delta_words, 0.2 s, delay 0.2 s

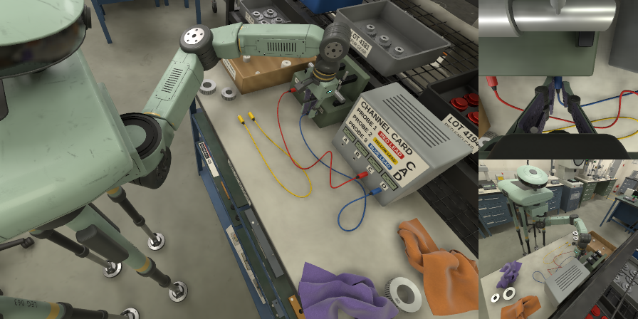R 270 594 589, 5 100 3, 41 1 -91, 13. Base. Camera 651, 5 84 55, 100 -6 0

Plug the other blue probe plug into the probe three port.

R right 3 down 2 away 1 tipaway 2 tipright 5 close 13 B501500500
